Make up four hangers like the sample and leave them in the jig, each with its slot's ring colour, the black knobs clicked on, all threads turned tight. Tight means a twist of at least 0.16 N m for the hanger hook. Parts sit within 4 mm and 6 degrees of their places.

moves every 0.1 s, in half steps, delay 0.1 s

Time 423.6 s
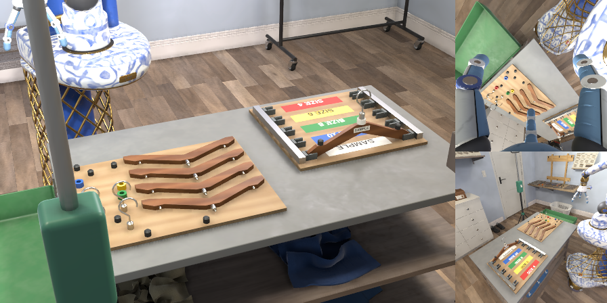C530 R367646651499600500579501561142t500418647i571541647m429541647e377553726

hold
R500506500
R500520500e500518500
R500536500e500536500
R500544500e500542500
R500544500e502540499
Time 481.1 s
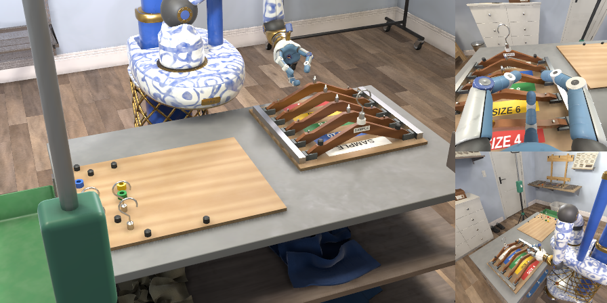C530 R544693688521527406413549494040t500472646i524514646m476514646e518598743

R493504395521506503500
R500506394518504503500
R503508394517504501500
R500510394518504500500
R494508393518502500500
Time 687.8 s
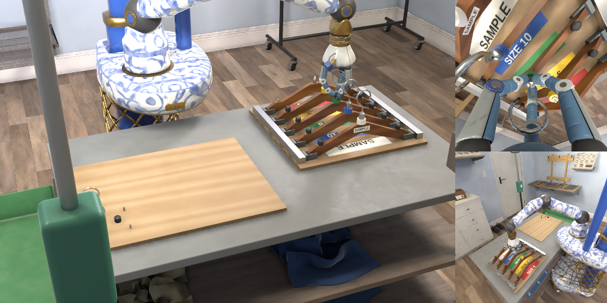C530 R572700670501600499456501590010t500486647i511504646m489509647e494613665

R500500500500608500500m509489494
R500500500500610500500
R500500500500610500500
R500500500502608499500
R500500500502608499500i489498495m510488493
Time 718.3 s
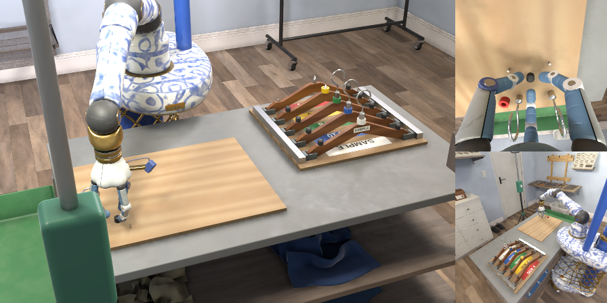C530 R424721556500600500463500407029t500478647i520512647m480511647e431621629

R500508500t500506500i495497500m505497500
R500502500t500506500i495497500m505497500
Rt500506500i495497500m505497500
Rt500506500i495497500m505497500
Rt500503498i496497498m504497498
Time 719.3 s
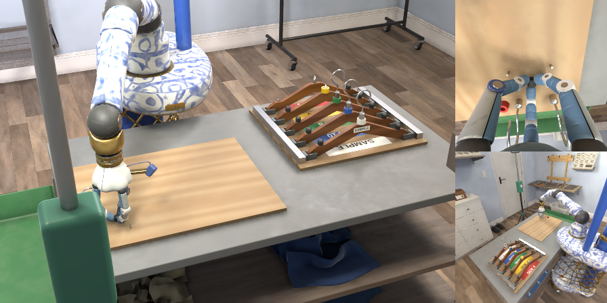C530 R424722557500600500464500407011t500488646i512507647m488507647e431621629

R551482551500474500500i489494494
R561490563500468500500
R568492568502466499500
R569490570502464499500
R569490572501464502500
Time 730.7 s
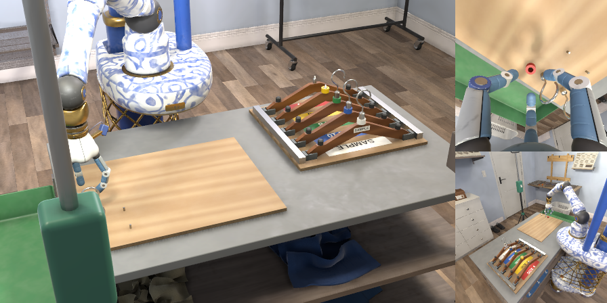C530 R404711569500600500548500412049t500467646i528516646m472516646e414606638

hold
R503520503t500505500i496498500m504498500
R501542504
R501550504500502500500t500505500i496498500m504498500
R501544502t500505500i496498500m504498500
R501532502t500505500i496498500m504498500
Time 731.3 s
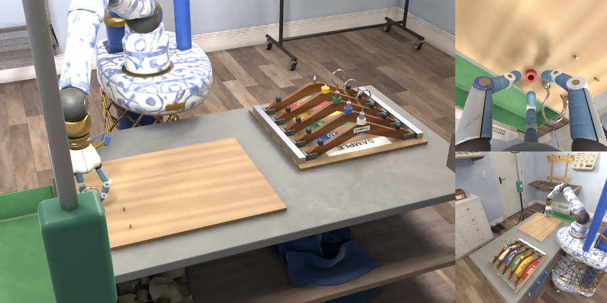C530 R405720570500600500547500412039t500473646i524514646m476514646e414609636

R500520500t500505500i496498500m504498500
Rt500505500i496498500m504498500
R500502500t500504500i496498500m504498500
Rt500505500i496497500m504497500
Rt500505500i496497500m504497500
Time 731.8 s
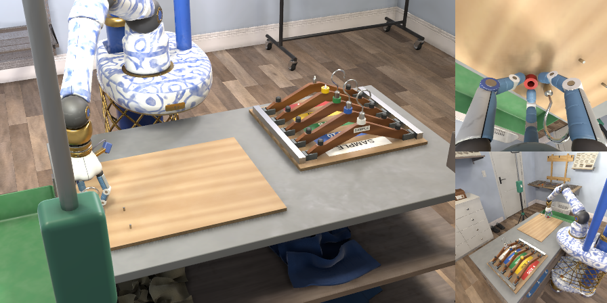C530 R405723570500600500547500412026t500480646i518511646m481511646e414612635

Rt500505500i496497500m504497500
Rt500502500i496498500m502499500
R501496502t500502498i497498498m503498498
R507476508500498500500t500505497i493496496m508496496
R516458518500494500500t500509496i489494494m512493494
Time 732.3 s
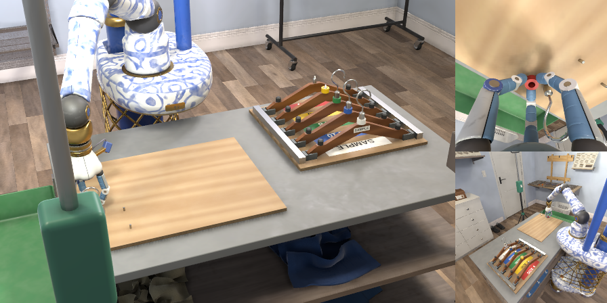C530 R405723570500600500547500412020t500484646i516509647m484509647e414612635

R533460540500490500500i490494495m511494495
R549470558500486500500
R559472570502482499500
R565474576502480499500
R569478575503480500500i490495495
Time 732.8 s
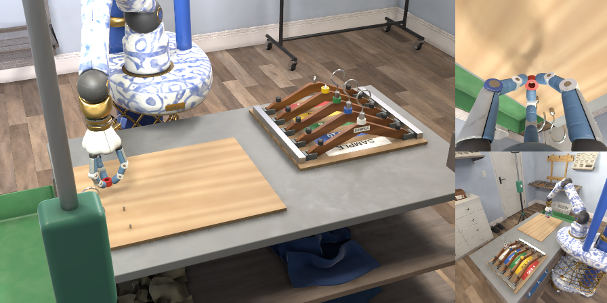C530 R417713584500600499558499419018t500485646i515508646m484509646e419597644

R572478573503480500500
R576480569502480499500
R579484566502480499500
R582486563503480500500
R584488562501480502500
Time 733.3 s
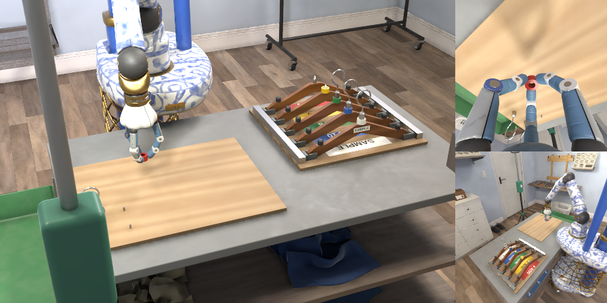C530 R438708604500600499573500431018t500485646i515509646m484509646e428584656

R585488561500480500500
R586488558502480499500
R584488559502482499500
R584488559502482499500
R584488559502480499500
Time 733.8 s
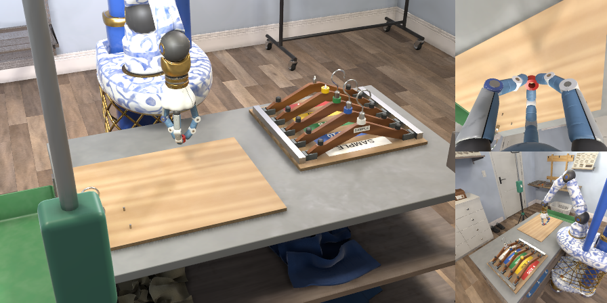C530 R462704621500600499584500446018t500485646i515509646m484509646e438578665

R584488559503480500500
R584488559503480500500
R584488559502480499500
R584488559499480498500
R584488559500480500500
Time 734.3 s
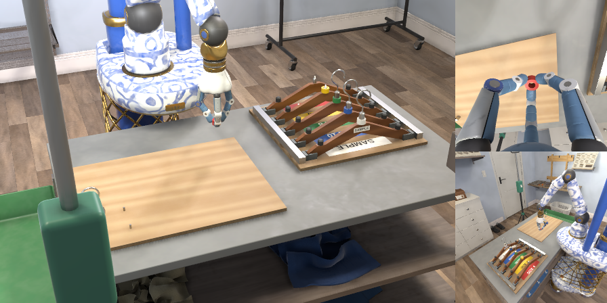C530 R486701637500600500593500463018t500485646i515509646m484509646e447576672

R583488561502480499500m510493494
R583488561502480499500
R582488563502480499500
R579490566502480499500
R578488567502480499500
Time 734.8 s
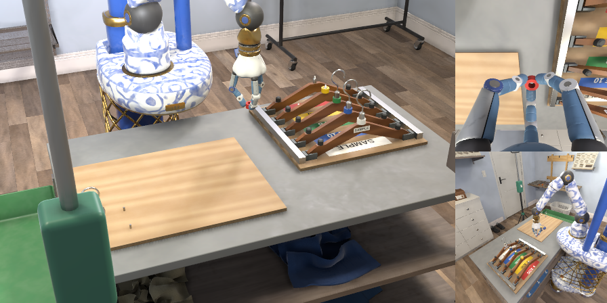C530 R509698655500600500598500482018t500485646i515509646m484509646e457576677

R578488567500480500500
R576488569500480500500
R575488570502480499500
R572488573502480499500
R573488574500480497500
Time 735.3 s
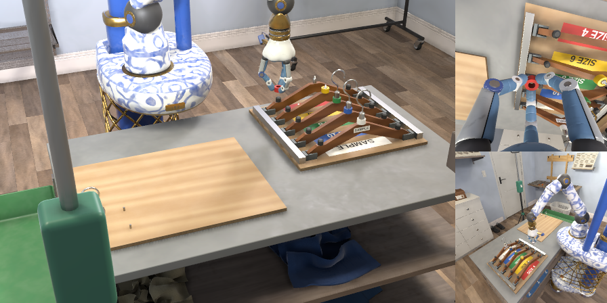C530 R531695674499600500600501502018t500485646i515509646m484509646e468579681

R572488575500480497500
R570488574500480500500
R570488574500480500500
R569490572502480499500
R558492563502482499500
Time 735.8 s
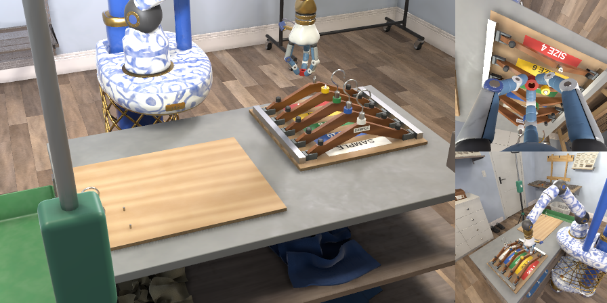C530 R551691695499600500598501521018t500485646i515509646m484509646e481586686

R548500551502486499500
R531514532500488497500
R515526514499490498500
R504520505
R501506502
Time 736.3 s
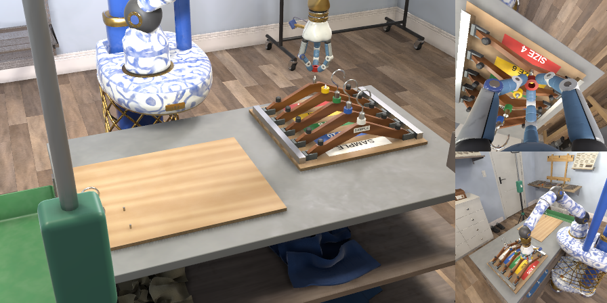C530 R560695705500600500595501533018t500485646i515509646m484509646e491593690

hold
hold
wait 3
R497510497
R496520495501500502500
R497522497
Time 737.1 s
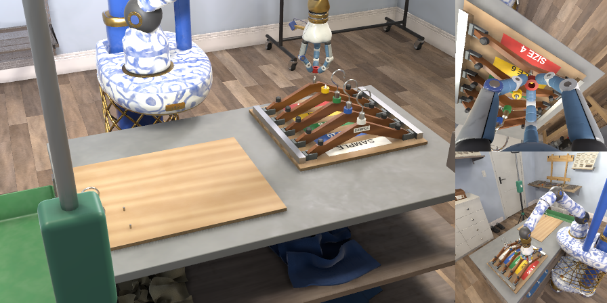C530 R561695705500600500595500533018t500485646i515509646m484509646e491594690

R500520497
R500518500
R500516500
hold
R500502500
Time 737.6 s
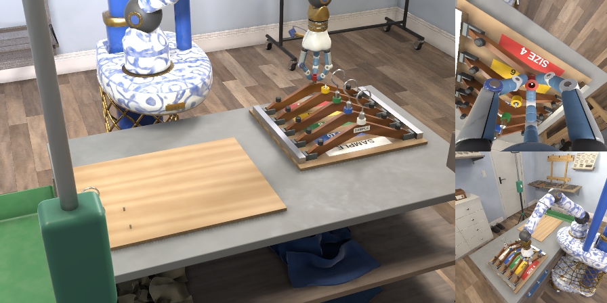C530 R560701704499600500595501533018t500485646i515509646m484509646e493596689

hold
hold
R500506500t500506497i493496496m508496496
R500514500t500502499i498499499m503499499
R500512500t500499500i501500500m499500500
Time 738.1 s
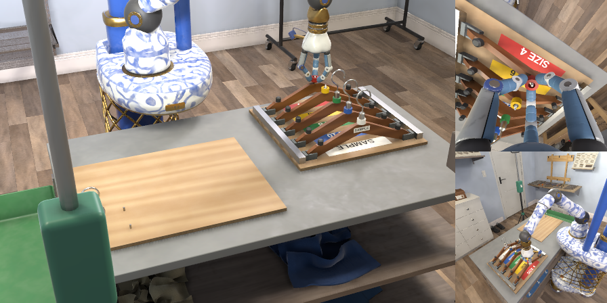C530 R560703704499600500595501533018t500485646i515509646m484509646e494597689

R498508501t500499500i501501500m499500500
R498502501t500498500i501501500m498500500
Rt500498500i502501500m498501500
R500496500t500493500i505503500m495503500
R499488498t500488500i510505500m491506500
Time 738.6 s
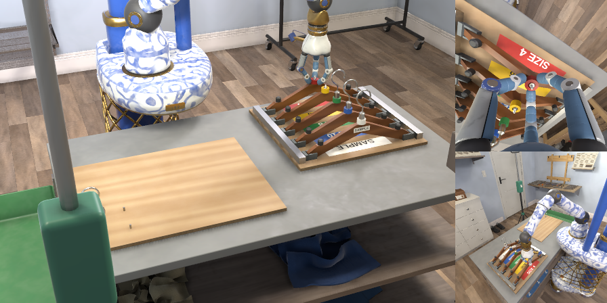C530 R560704705499600500595501533024t500482646i517510646m481510646e494597689

R495470494500498500500t500488500i509505500
R485454486m495503500
R465458469500498500500
R448472450500496500500
R435478435500494500500e443462468
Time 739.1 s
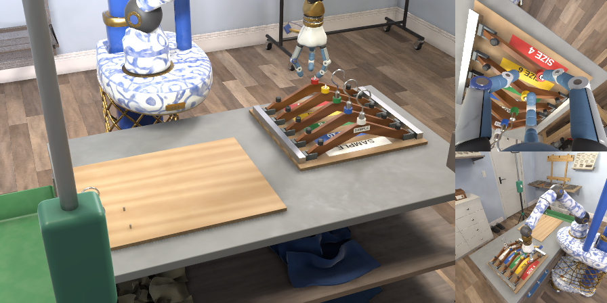C530 R555696699500600500594500534046t500469646i527515646m473516646e488591688

R426480431e437462468
R424482428501496502500e436464476
R424482428500494503500e437468483
R427482429498494501500
R427484429500494500500
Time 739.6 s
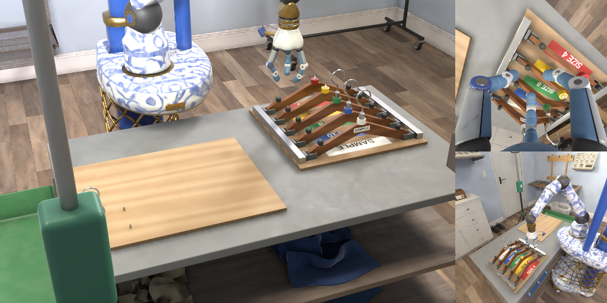C530 R534690680500600500592500539046t500468646i527515646m473516646e470581680

R424488428501494502500
R424488428500494503500
R424490428498494501500
R424492428500494500500
R425494427501494502500
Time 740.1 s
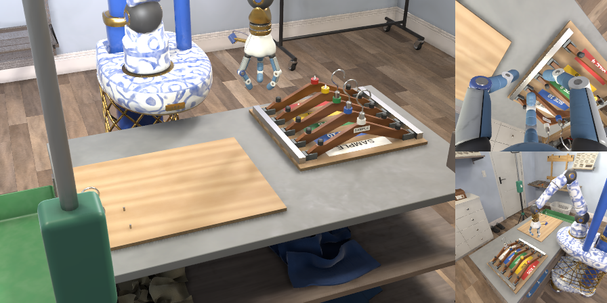C530 R513687660500600500590500544046t500468646i527515646m473516646e454574679

R425496427500496503500
R425500427498496501500
R425500427498494501500
R424502428498494501500
R424504428500494500500
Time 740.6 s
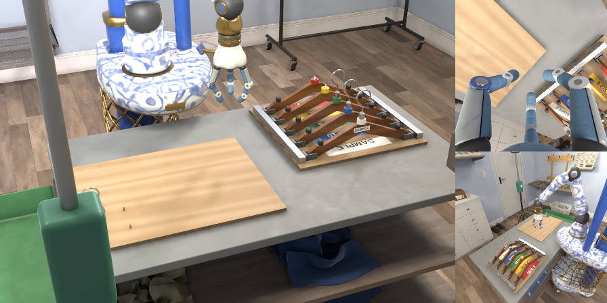C530 R494687642500600500587500549046t500468646i527515646m473516646e443572678

R424504428500494500500
R425504427498494501500
R425504427498494501500
R425504427
R424504428497496500500
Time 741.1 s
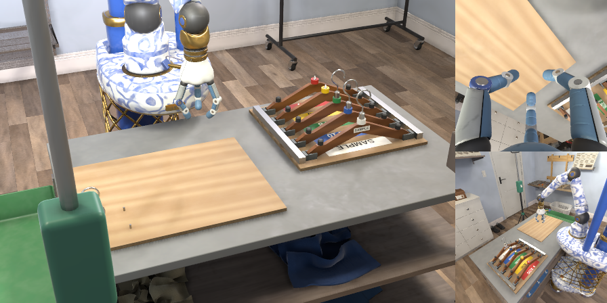C530 R470688619500600501584500554046t500468646i527515646m473516646e435574672

R424504428497494500500
R425506427498494501500
R425506427500494500500
R425506427500494500500
R424508428498496501500
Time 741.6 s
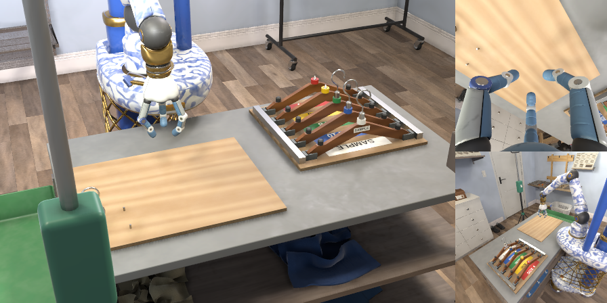C530 R449689599500600501581499559046t500468646i527515646m473516646e426580662

R424508428498496501500
R425508427497494500500
R425508427497494500500
R425508427498494501500
R424510428498494501500
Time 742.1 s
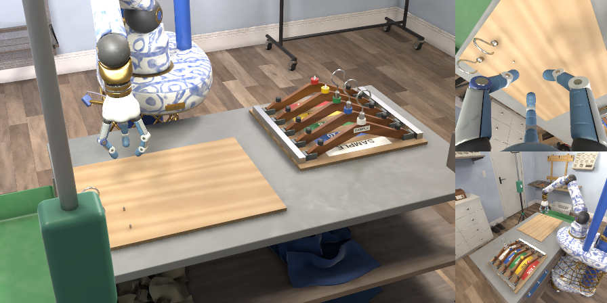C530 R430691581500600501578499562046t500468646i527515646m473516646e416590651

R428510430497496500500
R436512436497496500500
R447516448498496501500
R468526467498496501500
R485534483
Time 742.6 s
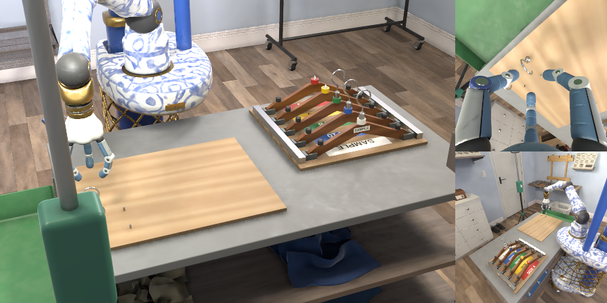C530 R409696562500600501575500566047t500468646i527515646m473516646e409606640

R495522494
hold
hold
hold
hold
R501518502t500505500i496498500m504498500
